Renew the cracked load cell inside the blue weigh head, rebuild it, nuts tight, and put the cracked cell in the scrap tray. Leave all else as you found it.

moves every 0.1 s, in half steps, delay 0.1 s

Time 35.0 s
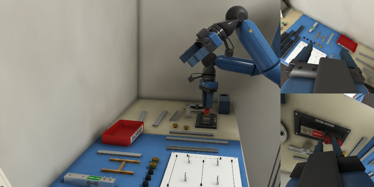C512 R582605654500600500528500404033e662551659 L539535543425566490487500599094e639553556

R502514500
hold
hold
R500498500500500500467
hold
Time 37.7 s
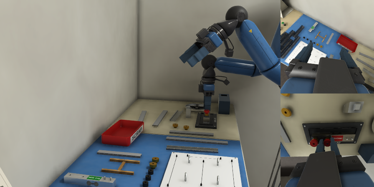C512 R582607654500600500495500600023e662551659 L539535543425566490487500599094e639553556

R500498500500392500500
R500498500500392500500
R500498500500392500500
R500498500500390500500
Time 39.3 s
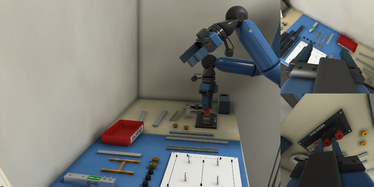C512 R582607654500600500439500421031e662551659 L539535543425566490487500599094e639553556

R502500500500544500500
R500500500500584500500
R500500500500602500500
R500500500500606500500
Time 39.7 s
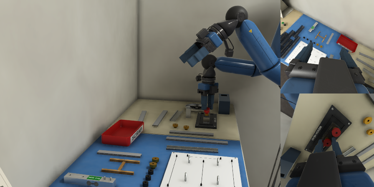C512 R582607654500600500412500453031e662551659 L539535543425566490487500599094e639553556

R500500500500606500500
R500500500500606500500
R500500500500606500500
R502500500500606500500
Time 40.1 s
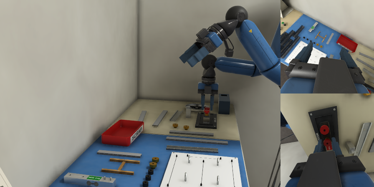C512 R582607654500600500405500531031e662551659 L539535543425566490487500599094e639553556

R502498500500606500500
R500498500500606500500
R500500500500606500500
R500500500500606500500
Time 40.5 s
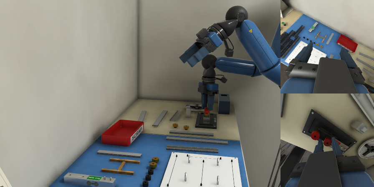C512 R582607654500600500457500590031e662551659 L539535543425566490487500599094e639553556

R500500500500606500500
R500500500500606500500
R500500500500606500500
R500498500500608500500
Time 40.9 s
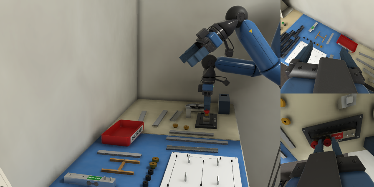C512 R582607654500600500535500594031e662551659 L539535543425566490487500599094e639553556

R500498500500606500500
R500500500500606502500
R502500500500606502500
R502500500500606500500
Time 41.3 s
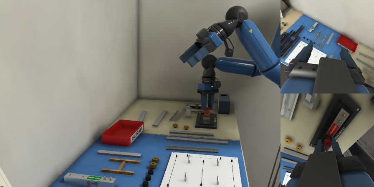C512 R582607654500600500592500539031e662551659 L539535543425566490487500599094e639553556

R500500500498606500500
R500498500500606500500
R500498500500606500500
R500500500500606500500
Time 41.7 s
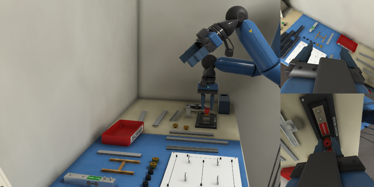C512 R582607654500600500596500470031e662551659 L539535543425566490487500599094e639553556

R500500500500606500500
R500500500500598500500
R500500500500562500500
hold
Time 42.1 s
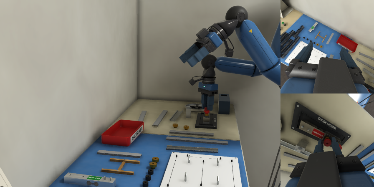C512 R582607654500600500542500409031e662551659 L539535543425566490487500599094e639553556

hold
R500498500500500500469
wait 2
R502500500
hold
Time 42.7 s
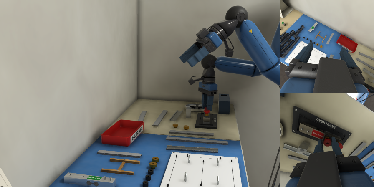C512 R582607654500600500538500407029e662551659 L539535543425566490487500599094e639553556

hold
hold
hold
R502500500500450500500
R502500500500400500500
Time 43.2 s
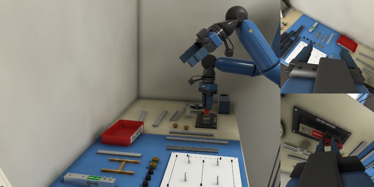C512 R582607654500600500542500409025e662551659 L539535543425566490487500599094e639553556

R502500500500384500500
R502500500500384500500
R502500500500384500500
R502500500500382500500
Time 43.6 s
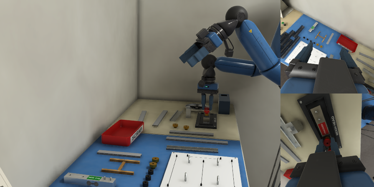C512 R582607654500600500597500474025e662551659 L539535543425566490487500599094e639553556

R502500500500382500500
R502500500500382500500
R502500500500382500500
R502500500500382500500
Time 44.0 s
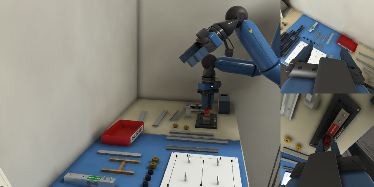C512 R582607654500600500581500559025e662551659 L539535543425566490487500599094e639553556

R502502500500384500500
R502502500500382500500
R502502500500382500500
R502502500500384500500
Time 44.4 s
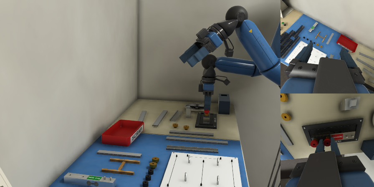C512 R582607654500600500505500600025e662551659 L539535543425566490487500599094e639553556

R502502500500382500500
R502502500500382500500
R502502500500384500500
R502502500500382500500
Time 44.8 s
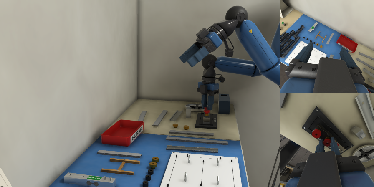C512 R582607654500600500426500567025e662551659 L539535543425566490487500599094e639553556

R502502500500382500500
R502502500500382500500
R502502500500382500500
R502502500500384500500
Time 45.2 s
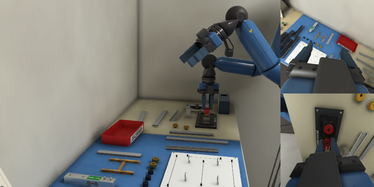C512 R582607654500600500401500484025e662551659 L539535543425566490487500599094e639553556

R502502500500382500500
R502502500500390500510
R502502500500432500507
R502502500500476500500
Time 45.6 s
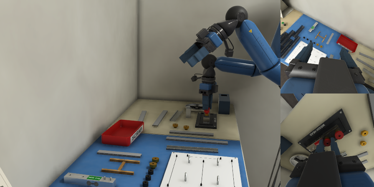C512 R582607654500600500444500417025e662551659 L539535543425566490487500599094e639553556

hold
R498500500500508500500
R498498500500548500500
R500498500500592500500
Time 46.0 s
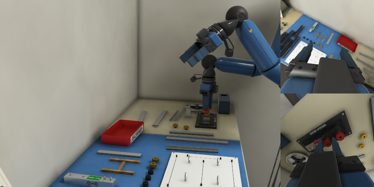C512 R582607654500600500442500419032e662551659 L539535543425566490487500599094e639553556

R500500500500612500500
R500500500500616500500
R500500500500616500500
R500500500500614500500
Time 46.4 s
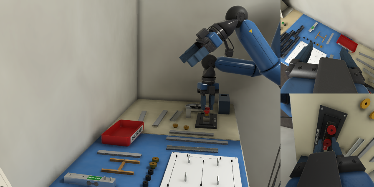C512 R582607654500600500401500488032e662551659 L539535543425566490487500599094e639553556

R500498500500614500500
R500498500500616500500
R500500500500616500500
R500500500500614500500
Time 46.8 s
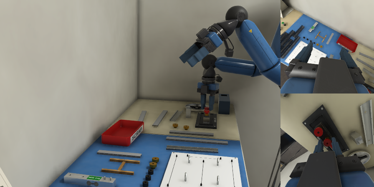C512 R582607654500600500427500569032e662551659 L539535543425566490487500599094e639553556

R502500500500614500500
R500500500500616500500
R500500500500616500500
R500498500498614500500
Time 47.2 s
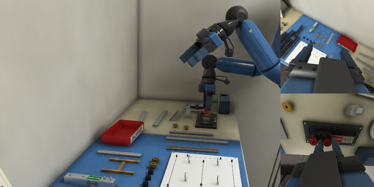C512 R582607654500600500495500600032e662551659 L539535543425566490487500599094e639553556

R500498500498614500500
R500500500500616500500
R500500500500616500500
R502500498500614500500
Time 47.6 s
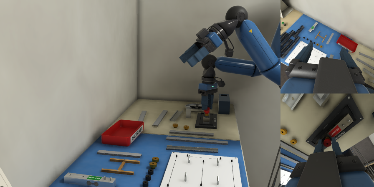C512 R582607654500600500580500560032e662551659 L539535543425566490487500599094e639553556

R502500500500616500500
R500500500500616500500
R500498500500614500500
R500498500500614500500
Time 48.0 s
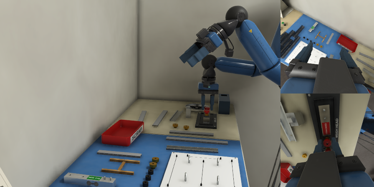C512 R582607654500600500597500477032e662551659 L539535543425566490487500599094e639553556

R500500500500616500500
R500500500500608500469
R500500500500566500500
R500500500500522500500
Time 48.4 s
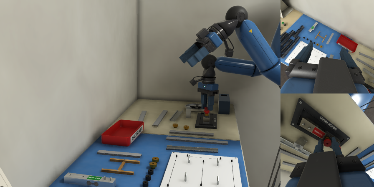C512 R582607654500600500551500414032e662551659 L539535543425566490487500599094e639553556

hold
hold
hold
R500500500500450500500
R500500500500402500500
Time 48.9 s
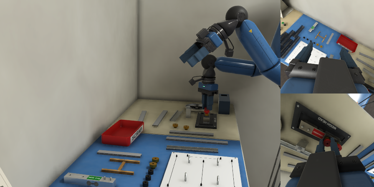C512 R582607654500600500548500412024e662551659 L539535543425566490487500599094e639553556

R500500500500384500500
R500500500500384500500
R500500500500382500500
R500500500500382500500
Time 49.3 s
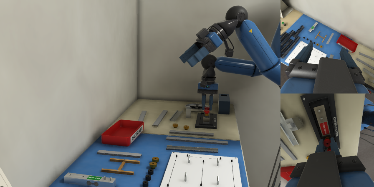C512 R582607654500600500596500473024e662551659 L539535543425566490487500599094e639553556

R500498500500382500500
R500498500500382500500
R502498500500382500500
R502498500500384500500
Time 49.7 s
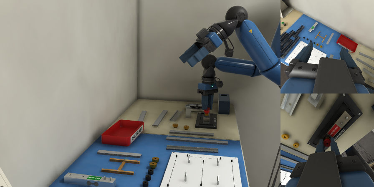C512 R582607654500600500574500567024e662551659 L539535543425566490487500599094e639553556

R502498500500384500500
R502498500500382500500
R502498500500382500500
R502498500500382500500
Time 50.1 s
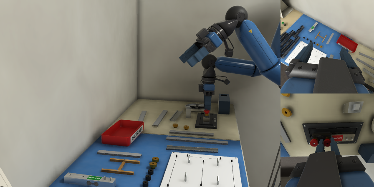C512 R582607654500600500495500600024e662551659 L539535543425566490487500599094e639553556

R502498500500382500500
R502498500500382500500
R502498500500382500500
R502498500500382500500
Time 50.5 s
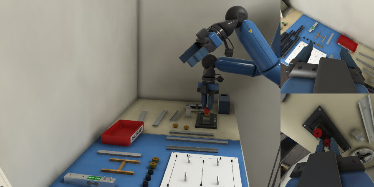C512 R582607654500600500419500559024e663551659 L539535543425566490487500599094e639553556

R502498500500382500500
R502498500500384500500
R502498500500384500500
R502498500502382500500
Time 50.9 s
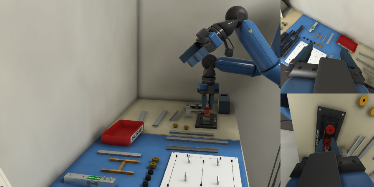C512 R582607654500600500403500474024e663551659 L539535543425566490487500599094e639553556

R500498500502382500500
R500498500500390500510
R500498500500432500508
R500498500500476500500
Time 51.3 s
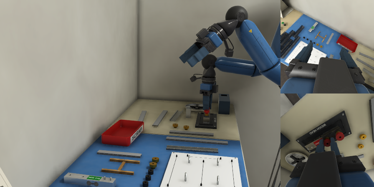C512 R582607654500600500447500415024e662551659 L539535543425566490487500599094e639553556

hold
hold
hold
R502500500500508500500
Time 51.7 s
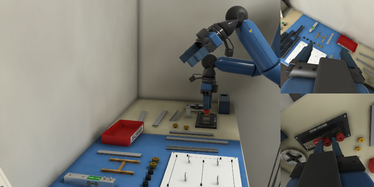C512 R582606654500600500457500410032e662551659 L539535543425566490487500599094e639553556

R502500500500548500500
R500500500500592500500
R500500500500610500500
R500500500500614500500
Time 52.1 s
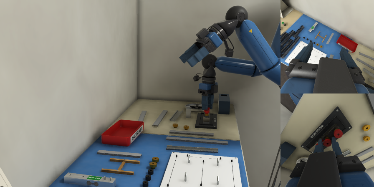C512 R582607654500600500421500439032e663551659 L539535543425566490487500599094e639553556

R500500500500616500500
R500498500500616500500
R500498500500616500500
R500500500500614500500
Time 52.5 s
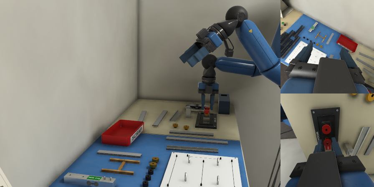C512 R582607654500600500401500511032e662551659 L539535543425566490487500599094e639553556

R500500500498614500500
R500500500498616500500
R500500500500616500500
R502500500500614500500
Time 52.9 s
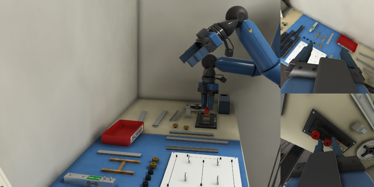C512 R582607654500600500454500589032e662551659 L539535543425566490487500599094e639553556

R502498500500614500500
R500498500500616500500
R500500500500616500500
R500500500500614500500
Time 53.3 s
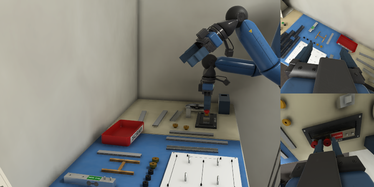C512 R582606654500600500538500592032e662551659 L539535543425566490487500599094e639553556

R500500500498614500500
R500500500498616500500
R500500500500616500500
R500498500500614500500
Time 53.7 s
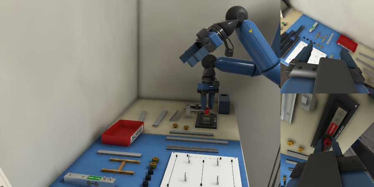C512 R582607654500600500595500530032e662551659 L539535543425566490487500599094e639553556

R500498500500614500500
R502500500500616500500
R500500500500616500500
R500500500500606500469
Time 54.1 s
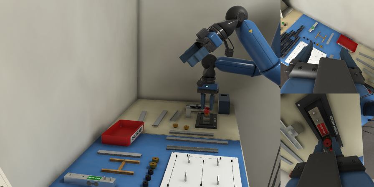C512 R582607654500600500584500446032e662551659 L539535543425566490487500599094e639553556

R500500500500566500500
R502500500500524500500
hold
hold
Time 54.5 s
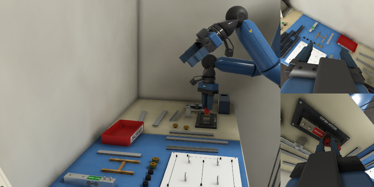C512 R582607654500600500556500417024e662551659 L539535543425566490487500599094e639553556

hold
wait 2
R500498500500450500500
R500498500502402500500
R500498500500384500500
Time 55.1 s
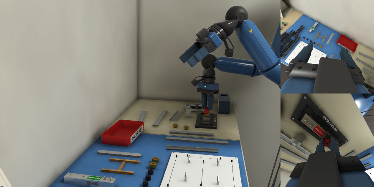C512 R582607654500600500576500435024e662551659 L539535543425566490487500599094e639553556

R500498500500382500500
R500498500500382502500
R500498500500384500500
R500498500500382500500
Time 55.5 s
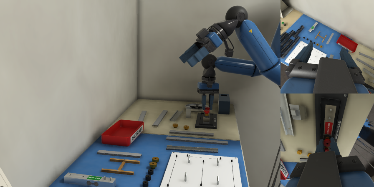C512 R582607654500600500599500517024e662551659 L539535543425566490487500599094e639553556

R500498500500382500500
R500498500500382500500
R500498500500382500500
R500498500500384500500
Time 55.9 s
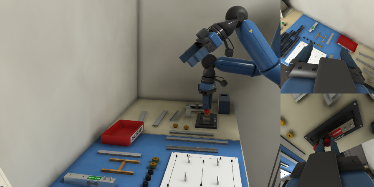C512 R582607654500600500558500582024e662551659 L539535543425566490487500599094e639553556

R500498500500384500500
R500498500500382500500
R500498500500382500500
R500498500500382500500
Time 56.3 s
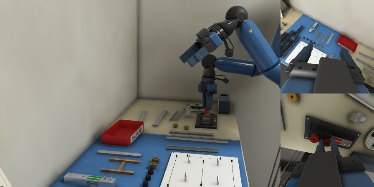C512 R582607654500600500474500596024e662551659 L539535543425566490487500599094e639553556

R500498500500382500500
R500498500500382500500
R500498500500382500500
R500498500500382500500
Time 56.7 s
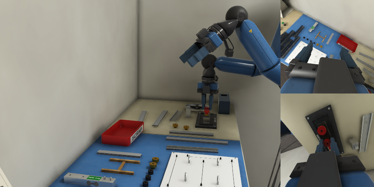C512 R582606654500600500404500529024e662551659 L539535543425566490487500599094e639553556

R500498500500382500500
R500498500500384500500
R500498500500384500500
R500498500500382500500
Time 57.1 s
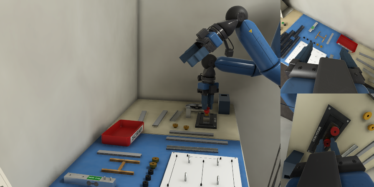C512 R582606654500600500417500445024e662551659 L539535543425566490487500599094e639553556

R500498500500390500510
R500498500500432500508
R500498500500476500500
hold
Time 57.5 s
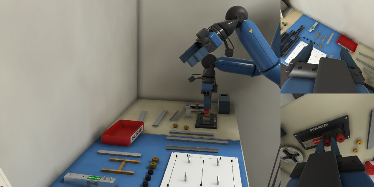C512 R582606654500600500466500406031e662551659 L539535543425566490487500599094e639553556

R502500500500508500500
R502500500500548500500
R500500500500592500500
R500500500500612500500
